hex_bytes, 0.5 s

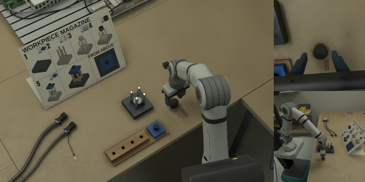R 196 1652 1048, 0 100 0, 83 0 56, 58. Camera 1702, 2 84 55, 100 -2 0

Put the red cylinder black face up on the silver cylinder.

7F5827937800800800794
